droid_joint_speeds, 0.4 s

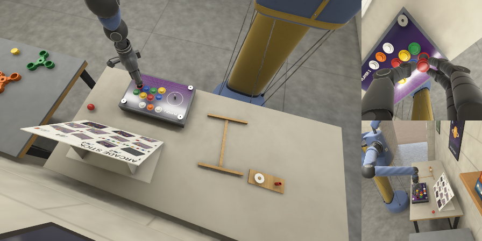R joints 108 74 -127 109 -70 -1 -105, 601 -579 123, -2 1 -100, -66 -75 0, 24, tips 0 -23 176, 15 24 178, -15 23 178. Torso joints 812. Base. Camera 971 -183 765, -36 -17 -92, -40 92 -1

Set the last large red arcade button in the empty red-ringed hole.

[-0.16, 0.01, 0.13, -0.04, 0.01, -0.05, 0.00, 0.94, 0.000, 0.000, 0.000, 0.000, 0.000, 0.000, 0.000, 0.000, 0.000, -0.009, 0.000, 0.000, 0.000]
